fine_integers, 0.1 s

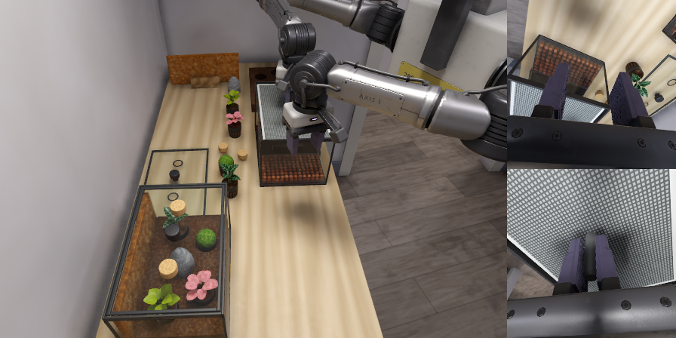R 439 -181 210, 0 -1 -100, 72 -70 0, 13. L 566 30 246, 0 0 -100, 97 -25 0, 48. Base. Camera 976 468 739, -38 -61 -70, -85 53 0
43869,-18097,20974,28879,12218,-74,1281,56626,2978,24638,-24791,-19273,50,4777,0,0,0

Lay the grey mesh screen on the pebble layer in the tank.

43868,-18097,17674,28889,12212,-59,0,56617,2960,24642,-24793,-19274,53,4777,-2,8,0
